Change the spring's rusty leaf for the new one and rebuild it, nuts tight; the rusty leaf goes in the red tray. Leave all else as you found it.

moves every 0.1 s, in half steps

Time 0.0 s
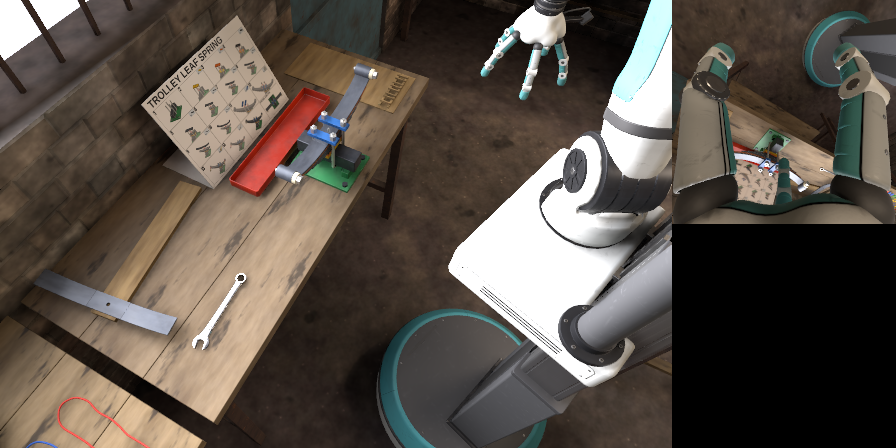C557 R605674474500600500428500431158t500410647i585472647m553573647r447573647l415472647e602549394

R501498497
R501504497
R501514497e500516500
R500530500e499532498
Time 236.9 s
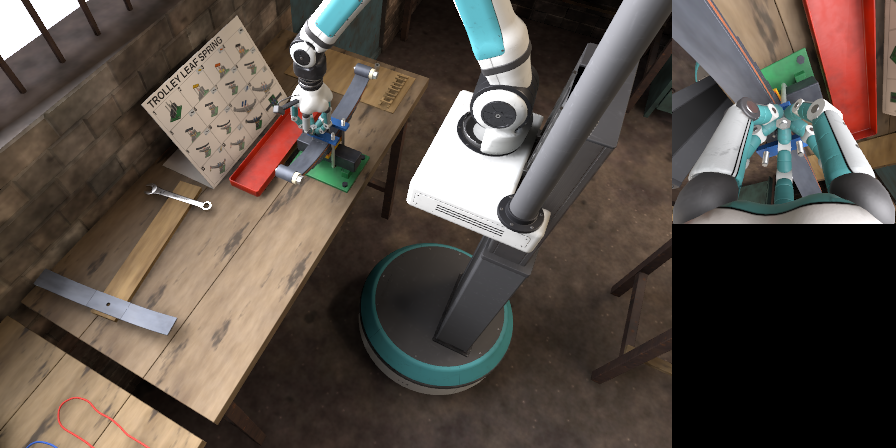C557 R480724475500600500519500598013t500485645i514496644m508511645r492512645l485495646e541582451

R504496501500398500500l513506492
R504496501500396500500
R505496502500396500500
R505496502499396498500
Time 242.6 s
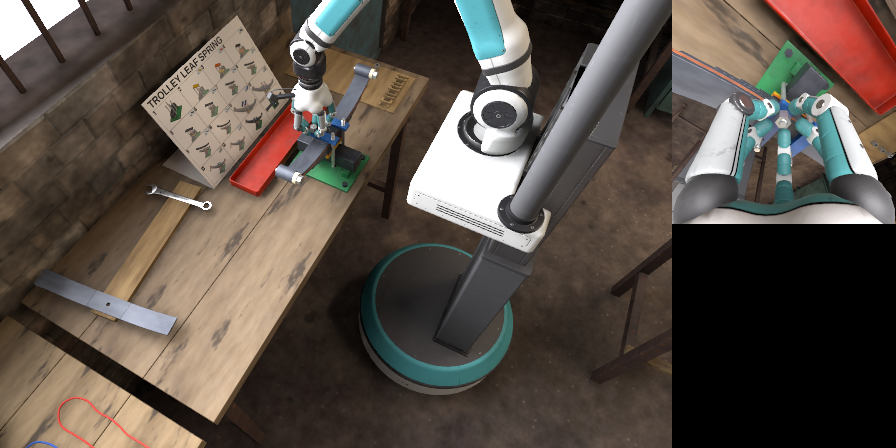C557 R480723475500600500576500566030t500477646i521493646m514519647r487519646l478493646e541582451

R504498501500600500500
R504498501500590500500
R503498501501572502500
R503498501501540502500
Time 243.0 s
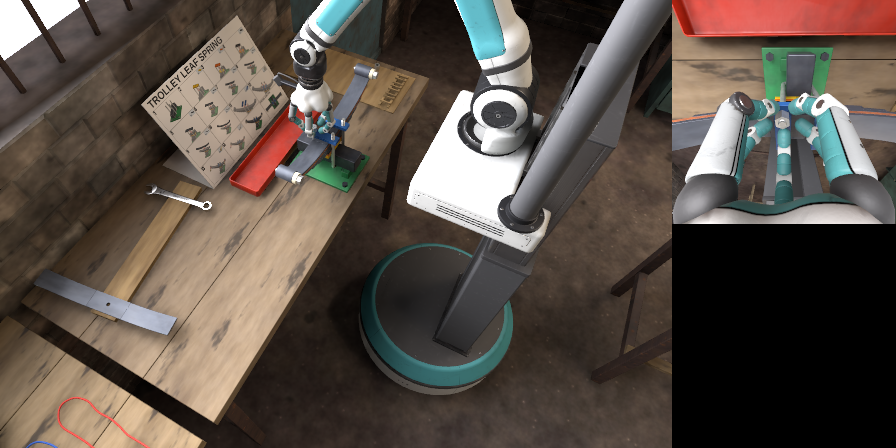C557 R480723475500600500599500511030t500477646i521493646m514519647r487519646l478493646e541582451

hold
hold
R502500499500498500500
R502500499500496500500t500503500i497501500m498497500r502497500l504501500
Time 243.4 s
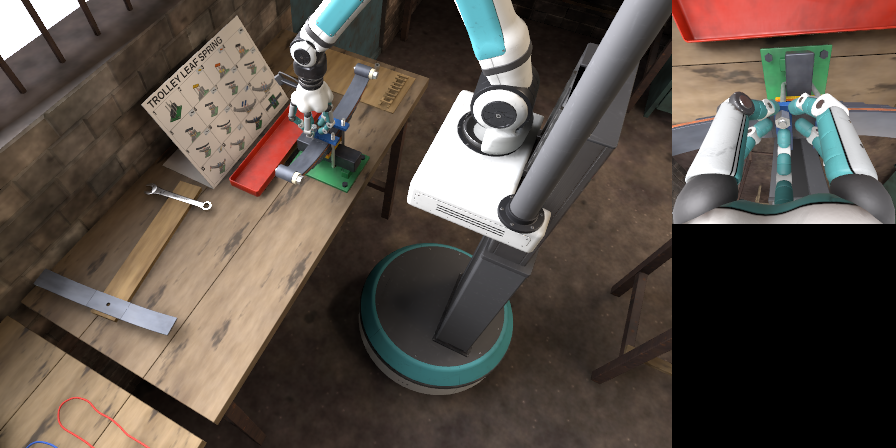C557 R480723475500600500600500509029t500478646i521493646m514519647r487518646l478493646e541582451

R503498501500496500500i496501500m497496500
R503498501500496500500t500504500i496501500m497496500r502496500l504502500
Rt500504501i496501500m497496500r503496500l505502500
R503498501500498500500t500504501i496501500m497496500r503496500l505502500
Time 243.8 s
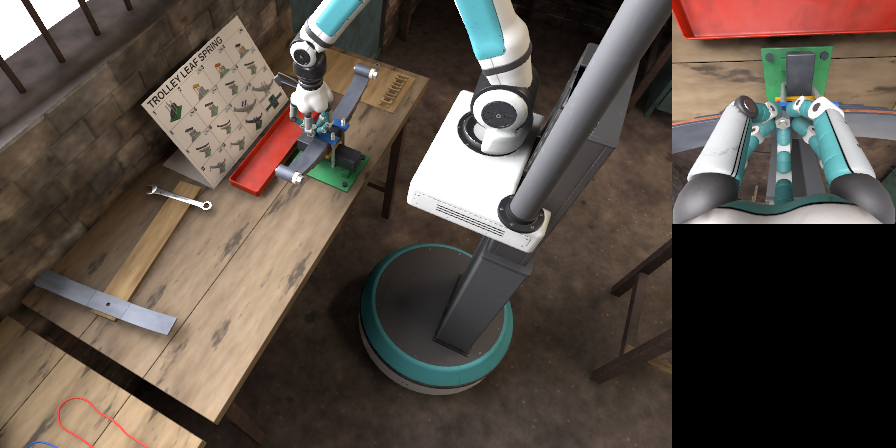C557 R480723475500600500599500512019t500482647i517494647m510514647r489514647l483495647e541582451

R503498501500496500500t500502500i498501500m499499500r501498500l502500500
R503498501500488500500t500503498i495502497m496495497r503496497l505502497
R503498501500454500500t500506496i491503495m494492494r506492495l510503494
R503498501500418500500i490503495m494491494r506492494l511504494
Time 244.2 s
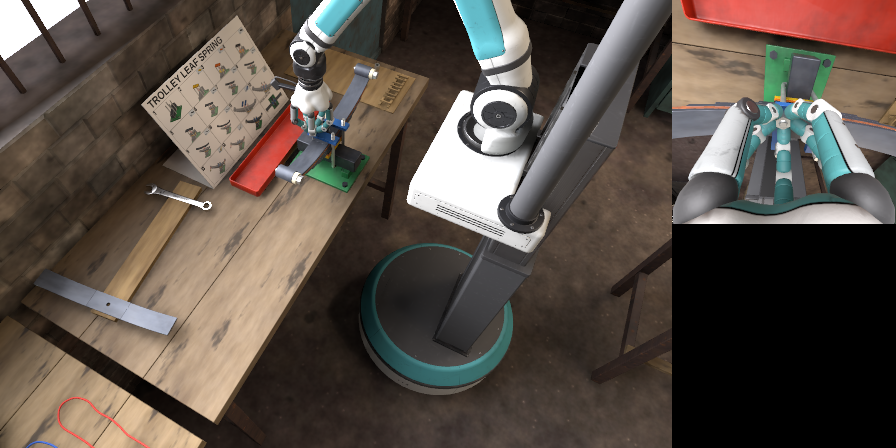C557 R480723475500600500593500536014t500484646i514496645m508512646r491512646l485494646e541582451

R503496501498400501500t500506496
R504496501498396501500t500507496i490503494m494491494r507491493l511505493
R504496501500396500500t500508496i489503493m492490493r508490493l513506492
R504496501500396500500i488503493
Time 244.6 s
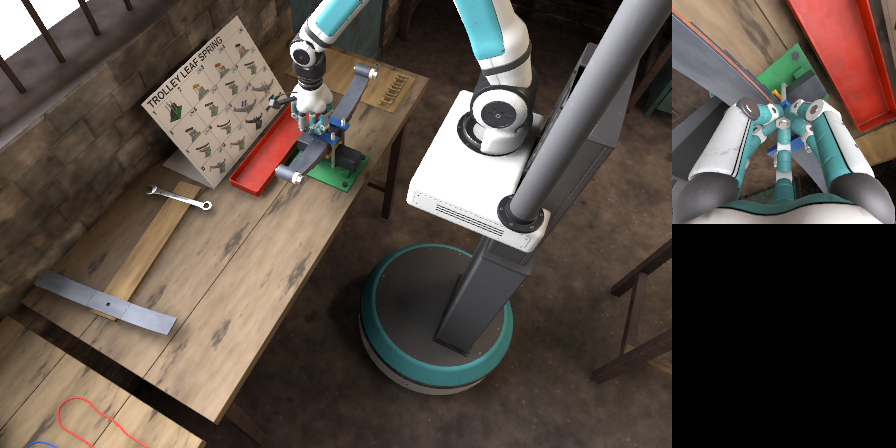C557 R480723475500600500540500592013t500485645i514496645m509511645r491512645l486494646e541582451

R504496501500398500500
R504496501500398500500
R504496501500396500500l512507492
R504496501500396500500
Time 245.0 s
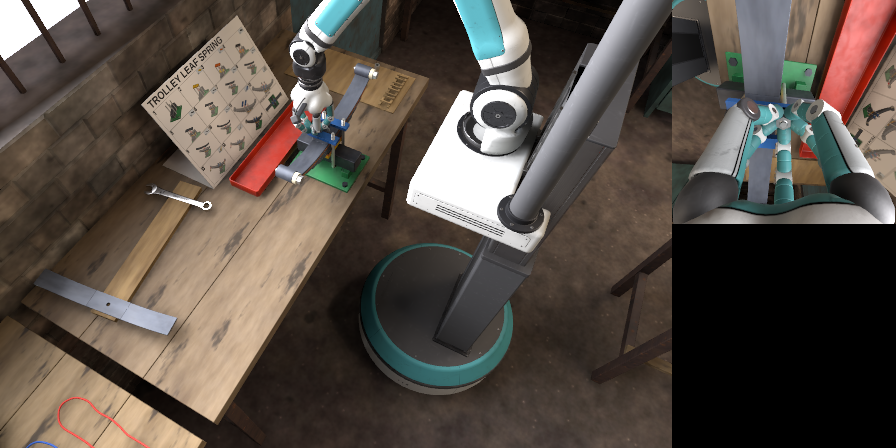C557 R480723475500600500463500593013t500485645i514496645m509511645r491512645l486495646e541582451

R505496502500396500500
R505496502500396500500
R505496502500398500500
R505496502500398500500
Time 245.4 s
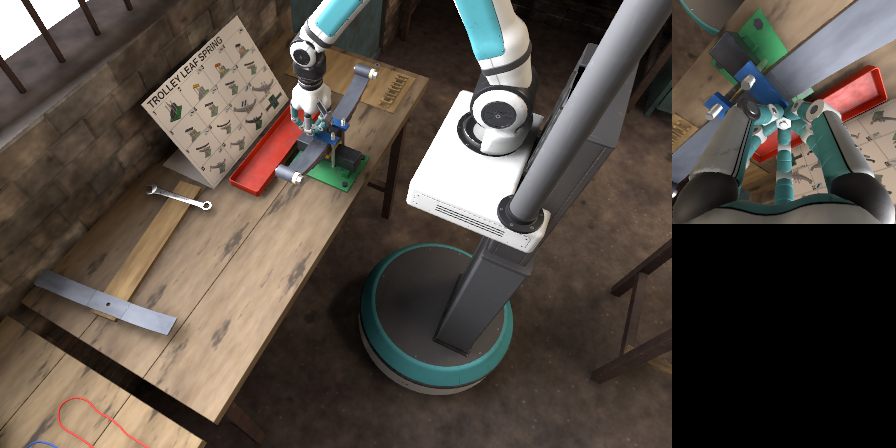C557 R480723475500600500408500540013t500485645i514496645m509511646r492512645l486495646e541582451

R505496502500396500500m491490493r507489493
R505496502500396500500
R505496502500396500500
R505496502502396499500
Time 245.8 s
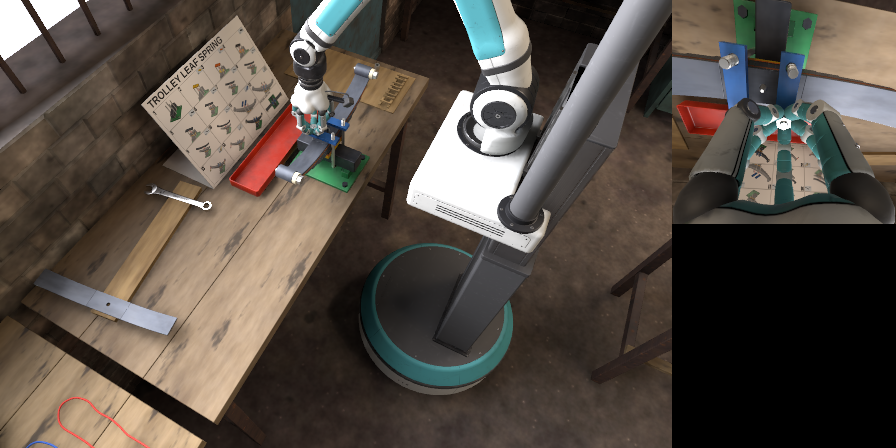C557 R480723475500600500407499462013t500486645i514496645m509512646r491513646l486496646e541582451

R505496502502396499500
R505496502500396500500i487502493m491489492r507488492
R503496503500398500500
R503496503500398500500
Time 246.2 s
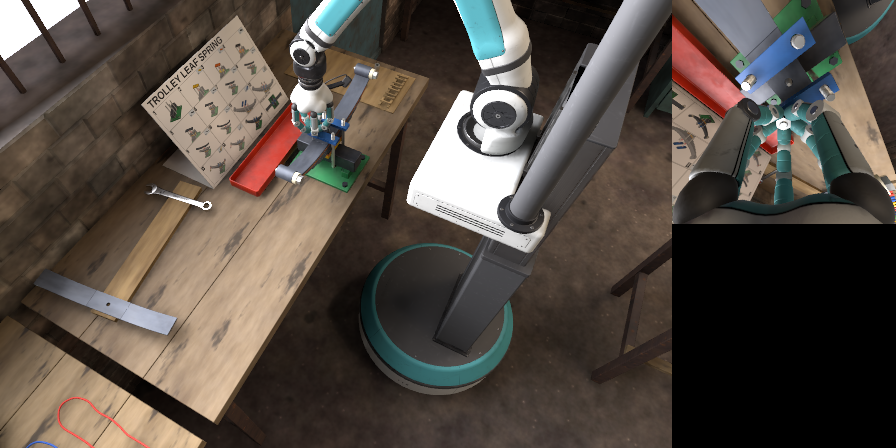C557 R480723474500600500461500408013t500486645i513496645m508512646r491513646l485495646e541582451

R503496503500396500500
R503496503500396500500
R503496503501396502500
R503496503501396502500
